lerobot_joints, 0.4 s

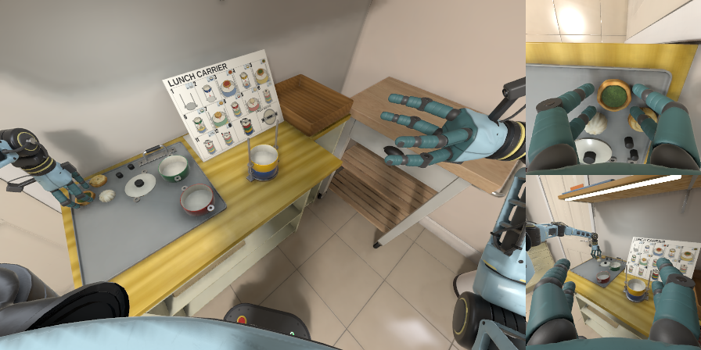R joints 25 26 11 113 -69 88 -128, 440 -154 354, 12 99 -7, 99 -13 -3, 112, tips 19 -66 131, 19 66 131, -19 66 131, -19 -66 131. L joints 73 90 -94 67 -81 71 25, 345 659 33, 0 0 -100, 64 77 0, 50, tips 18 33 131, 19 -33 131, -19 -33 131, -19 33 131. Torso joints 732. Base. Camera 127 16 566, 61 12 -78, 20 -98 0
{"right_j1.pos": 24.9, "right_j2.pos": 26.4, "right_j3.pos": 11.4, "right_j4.pos": 112.9, "right_j5.pos": -69.5, "right_j6.pos": 87.9, "right_j7.pos": -127.5, "right_grip.pos": 100, "right_thumb_x.pos": 18.6, "right_thumb_y.pos": -65.8, "right_thumb_z.pos": 131.2, "right_index_x.pos": 18.6, "right_index_y.pos": 65.7, "right_index_z.pos": 131.2, "right_middle_x.pos": -18.6, "right_middle_y.pos": 65.7, "right_middle_z.pos": 131.2, "right_ring_x.pos": -18.6, "right_ring_y.pos": -65.7, "right_ring_z.pos": 131.2, "left_j1.pos": 73.1, "left_j2.pos": 90.5, "left_j3.pos": -94.2, "left_j4.pos": 66.7, "left_j5.pos": -81.2, "left_j6.pos": 70.8, "left_j7.pos": 24.8, "left_grip.pos": 45, "left_thumb_x.pos": 18.5, "left_thumb_y.pos": 33.1, "left_thumb_z.pos": 130.8, "left_index_x.pos": 18.6, "left_index_y.pos": -33.1, "left_index_z.pos": 130.7, "left_middle_x.pos": -18.6, "left_middle_y.pos": -33.0, "left_middle_z.pos": 131.0, "left_ring_x.pos": -18.6, "left_ring_y.pos": 32.6, "left_ring_z.pos": 131.0, "t1.pos": 731.9, "forward.pos": 0.0, "left.pos": 0.0, "turn_left.pos": 0.0}

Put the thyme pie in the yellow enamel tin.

{"right_j1.pos": 24.9, "right_j2.pos": 26.4, "right_j3.pos": 11.4, "right_j4.pos": 112.9, "right_j5.pos": -69.5, "right_j6.pos": 87.9, "right_j7.pos": -127.5, "right_grip.pos": 100, "right_thumb_x.pos": 18.6, "right_thumb_y.pos": -65.8, "right_thumb_z.pos": 131.2, "right_index_x.pos": 18.6, "right_index_y.pos": 65.7, "right_index_z.pos": 131.2, "right_middle_x.pos": -18.6, "right_middle_y.pos": 65.7, "right_middle_z.pos": 131.2, "right_ring_x.pos": -18.6, "right_ring_y.pos": -65.7, "right_ring_z.pos": 131.2, "left_j1.pos": 72.0, "left_j2.pos": 90.0, "left_j3.pos": -95.0, "left_j4.pos": 66.1, "left_j5.pos": -80.1, "left_j6.pos": 68.8, "left_j7.pos": 24.3, "left_grip.pos": 45, "left_thumb_x.pos": 18.5, "left_thumb_y.pos": 32.9, "left_thumb_z.pos": 131.0, "left_index_x.pos": 18.6, "left_index_y.pos": -33.0, "left_index_z.pos": 130.9, "left_middle_x.pos": -18.6, "left_middle_y.pos": -32.9, "left_middle_z.pos": 131.2, "left_ring_x.pos": -18.6, "left_ring_y.pos": 33.0, "left_ring_z.pos": 131.1, "t1.pos": 731.9, "forward.pos": -0.1, "left.pos": 0.2, "turn_left.pos": 0.0}
